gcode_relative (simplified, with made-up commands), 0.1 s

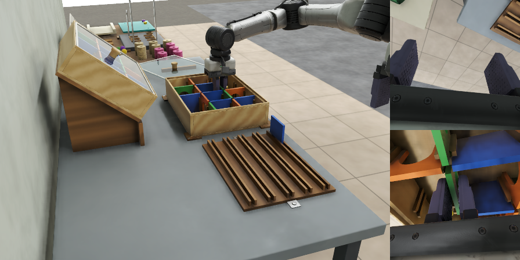R 304 -607 865, 0 0 -100, 97 -26 0, 13. L 436 107 1082, 0 0 -100, 0 -100 0, 94. Base. Camera 1001 388 1330, -45 -76 -46, -85 52 -2

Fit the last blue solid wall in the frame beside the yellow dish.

T1 G91 G1 X0.0 Y1.1 Z6.4 A0.0 B0.0 C0.0 S20.1
